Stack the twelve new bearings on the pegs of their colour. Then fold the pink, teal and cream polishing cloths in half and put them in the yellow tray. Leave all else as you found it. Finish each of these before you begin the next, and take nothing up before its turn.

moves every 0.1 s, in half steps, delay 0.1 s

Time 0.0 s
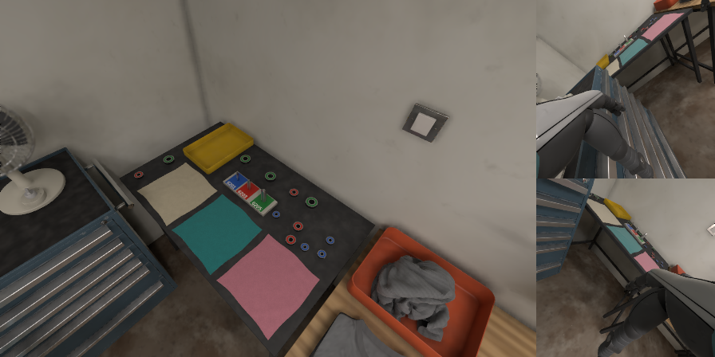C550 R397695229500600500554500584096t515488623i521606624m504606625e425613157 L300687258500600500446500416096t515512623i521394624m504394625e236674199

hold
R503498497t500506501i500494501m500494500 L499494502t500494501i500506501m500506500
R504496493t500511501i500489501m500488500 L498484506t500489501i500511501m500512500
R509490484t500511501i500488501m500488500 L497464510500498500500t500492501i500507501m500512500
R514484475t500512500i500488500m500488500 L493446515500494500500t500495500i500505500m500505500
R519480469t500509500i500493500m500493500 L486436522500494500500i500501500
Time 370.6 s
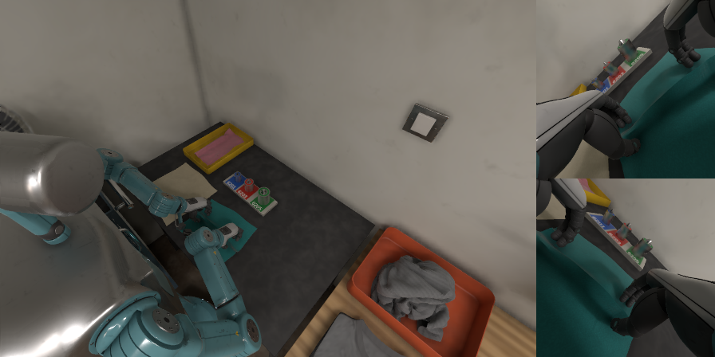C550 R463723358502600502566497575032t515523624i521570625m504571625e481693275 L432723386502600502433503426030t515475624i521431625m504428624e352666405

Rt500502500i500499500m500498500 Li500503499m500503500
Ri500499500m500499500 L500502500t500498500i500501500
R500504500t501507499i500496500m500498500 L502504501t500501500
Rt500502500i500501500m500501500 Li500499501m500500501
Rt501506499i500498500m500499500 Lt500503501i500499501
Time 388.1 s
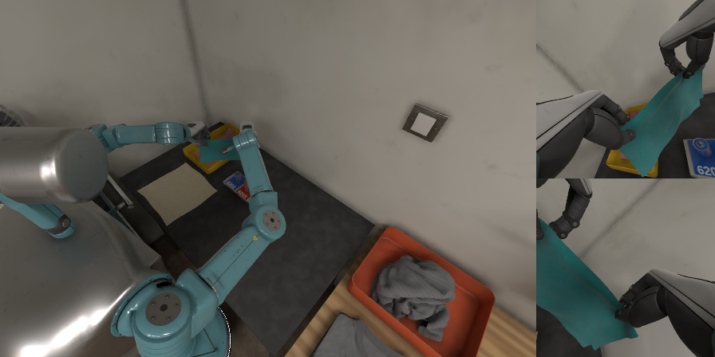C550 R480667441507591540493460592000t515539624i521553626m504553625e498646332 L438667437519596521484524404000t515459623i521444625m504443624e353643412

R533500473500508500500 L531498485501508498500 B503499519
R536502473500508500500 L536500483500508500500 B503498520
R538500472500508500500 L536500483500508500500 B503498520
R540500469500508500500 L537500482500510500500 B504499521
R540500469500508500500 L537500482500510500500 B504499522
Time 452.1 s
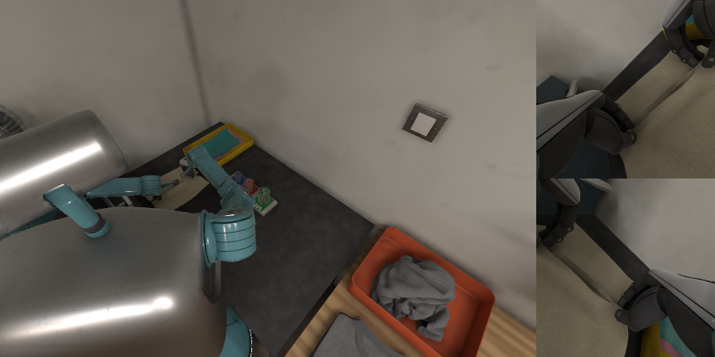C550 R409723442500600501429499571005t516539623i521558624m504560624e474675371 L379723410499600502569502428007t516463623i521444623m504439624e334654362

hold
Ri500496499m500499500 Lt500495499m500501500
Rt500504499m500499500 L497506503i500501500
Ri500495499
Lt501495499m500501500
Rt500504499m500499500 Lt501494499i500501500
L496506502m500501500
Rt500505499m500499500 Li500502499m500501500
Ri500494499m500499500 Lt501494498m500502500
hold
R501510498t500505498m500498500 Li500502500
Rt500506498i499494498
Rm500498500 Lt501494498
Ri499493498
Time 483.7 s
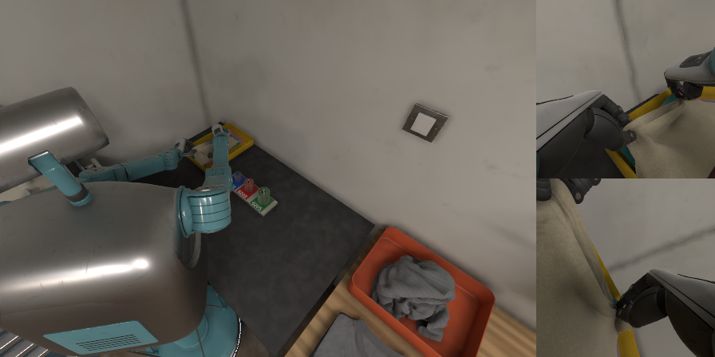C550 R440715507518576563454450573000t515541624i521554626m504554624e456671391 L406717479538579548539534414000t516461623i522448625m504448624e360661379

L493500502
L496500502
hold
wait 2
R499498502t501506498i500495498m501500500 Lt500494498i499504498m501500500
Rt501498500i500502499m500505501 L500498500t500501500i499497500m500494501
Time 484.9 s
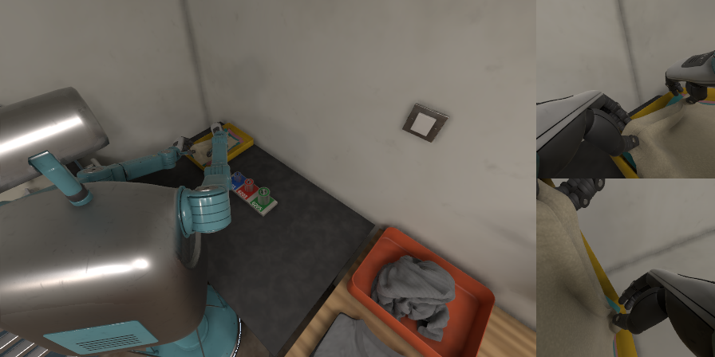C550 R439714508517576563454450573024t515527624i521566625m504567625e455669392 L404715480538579549539534414024t515473624i521434625m504433625e358660379

R496492505500498500500 L497494503
R497494503
R499496502 L497496500
R499494502499500502500 L500492500
R499488504 L500486503499500502500
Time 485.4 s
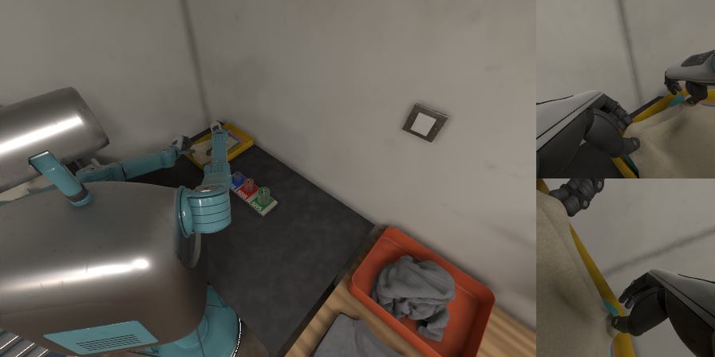C550 R438712508516576563454450573026t515526624i521567625m504567625e455668393 L404714481538579548539534414026t515474624i521433625m504433625e357660380

R500476506497500503500 L505474504496502505500
R501464508496500502500 L505464504493504505500e483470517
R502460510496498502500 L506458502492506506500
R502460510497498503500 L505458504493504508500
R502470507497500503500 L505470504496502505500
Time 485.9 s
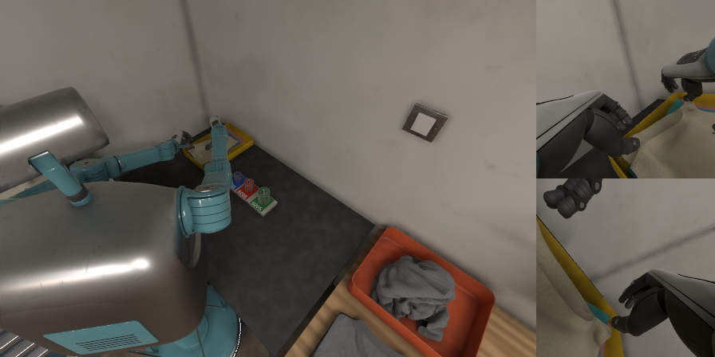C550 R438706510515578561454451574026t515526624i521567625m504567625e456667394 L405707481536582544535532412026t515474624i521433625m504433625e354655383

R499480504 L503480503497502503500
hold
hold
hold
hold
hold
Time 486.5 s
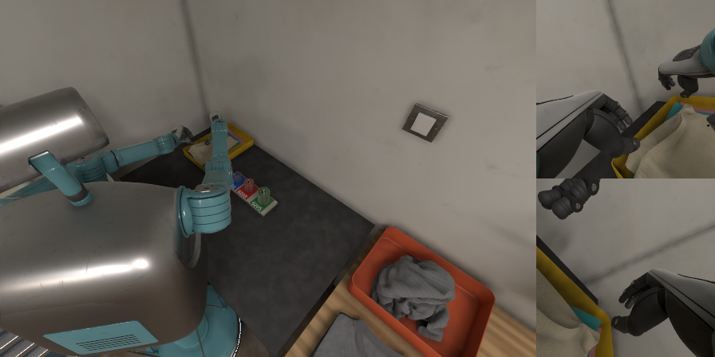C550 R438701511514579560455451575026t515526624i521567625m504567625e457666395 L405702482534584542533531411026t515474624i521433625m504433625e353652384

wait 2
R500498497497498500500t500495500i500505500m500506500 L503496497t500506500i500494500m500494500
R504494495496496502500t500489500i500511500m500511500 L505492494499502502500t500512500i500488500m500488500
R509488492495496503500t500484500i500515500m500515500 L509484489497502503500t500516500i500484500m500484500
R512484486492492503500t500482500i500517500m500517500 L512478484495504503500t500518500i500483500m500483500
R514476480489488504500t500483500i500517500m500517500 L517470477493506505500t500517500i500484500m500484500
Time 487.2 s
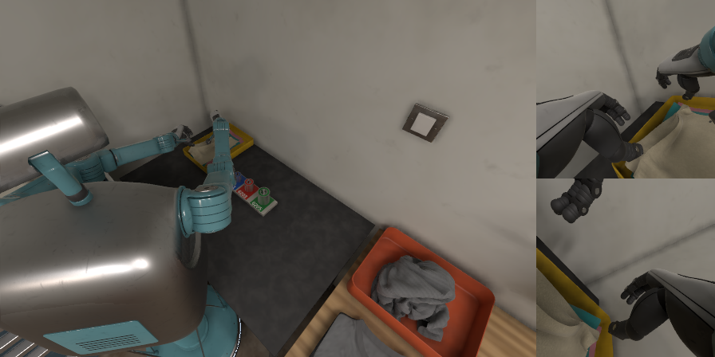C550 R439700510511581557454453575051t515514625i522580625m504580625e458667394 L407700480534585541532530410053t515487624i521419625m504419625e352651385

R517472477486488504500 L521466473493506508500t500511500
R517472475485488505500 L525464468493506508500
R517476475485486505500e537498500 L526468467493508508500
R517484475486488504500e543496502 L526470467493508508500
R517488475485490503500 L526474467493508508500
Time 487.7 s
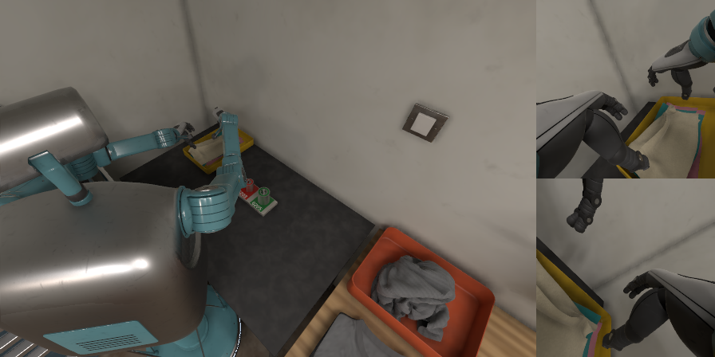C550 R443693503501588548446460575080t515499625i522594625m504594625e467669393 L412691472531589534524527407080t515501624i521406625m504406625e347646386

R515492473485490503500 L526474467493508508500e498474506
R515492473487490502500 L527476465493508508500
R515494473487490502500 L530476465493508508500
R517494475487490502500 L530476465495508506500
R515494473487492502500 L528476464495508506500
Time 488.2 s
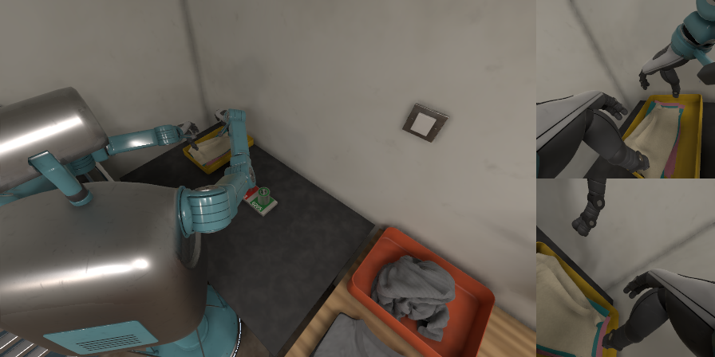C550 R446691495496593536441468574080t515499625i522594625m504595625e475669392 L419685462526593527516524404080t515501624i521406625m504406625e347640388

R513496472487492502500 L530480462495508506500
R512498474489492501500 L530480462495508506500
R512496474489492501500 L531480461496508507500e513478503
R513496472489492501500 L531482461496508507500
R513498472490494499500 L531484461495508506500
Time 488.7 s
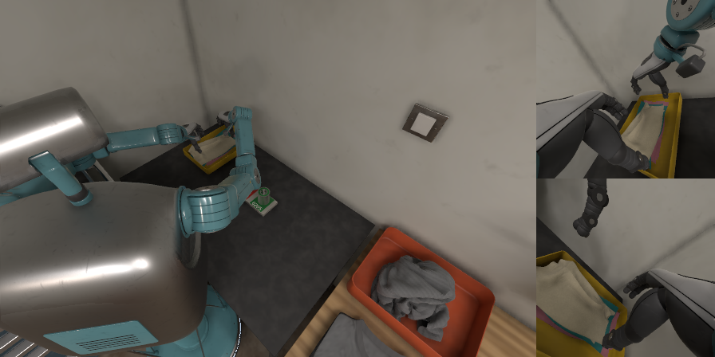C550 R450690487492596526436475572080t515499625i522594625m504595625e479669391 L427679452522595522507521402080t515501624i521406625m504406625e349636388

R512500474490494499500 L532486459495508506500
R511498472490494499500 L532488459496508507500
R510498477492496501500 L529490467498508506500
R508498481493496499500 L523492473497508503500
R505500488 L514496480
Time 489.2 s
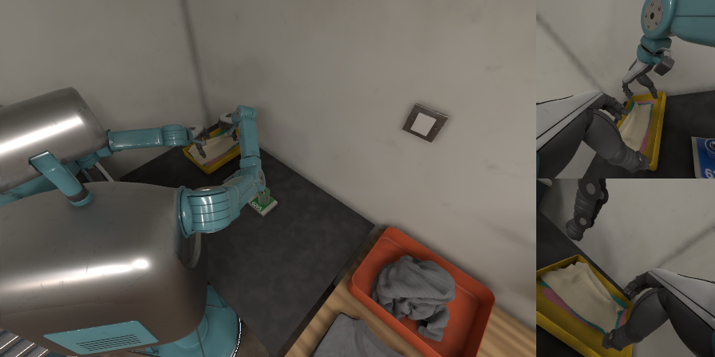C550 R452690480491598518432481571080t515499625i522594625m504595625e483670390 L435676441519597517499518402080t515501624i521406625m504406625e354633388

R501500493 L509498489499502502500
L504500495
R501500498 L501500498
hold
hold
L493504505502498501500
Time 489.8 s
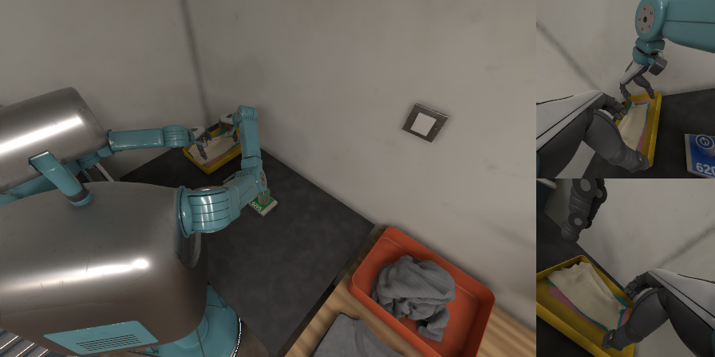C550 R453690478491598516431482570080t515499625i522594625m504595625e484670389 L436676439518597516497517402080t515501624i521406625m504406625e355633388

L485510511504498501500
L472518521507496504500
L460524529509492505500
L453528533510490506500e479528497
L453530533510492506500
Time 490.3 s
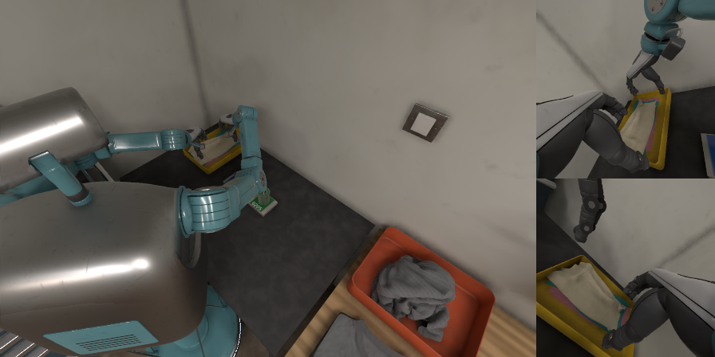C550 R453690478491598516431482570080t515499625i522594625m504595625e484670389 L428681445514596524502524403080t515501624i521406625m504406625e351636388

L453530533510492506500
L453528533510492506500e481534494
L453528533510490506500e482536493
L453530533510490506500
R500500500 L453528533510492506500
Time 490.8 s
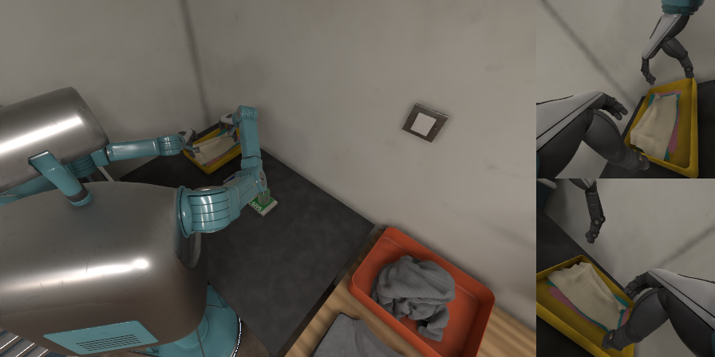C550 R453690478491598516431482570080t515499625i522594625m504595625e484670389 L417688454507594532507532405080t515501624i521406625m504406625e347643387

L453528533510492506500e487532491
L454530532510492506500e491534489
L455530530510492506500
L466520524507492504500
L480512514506496502500
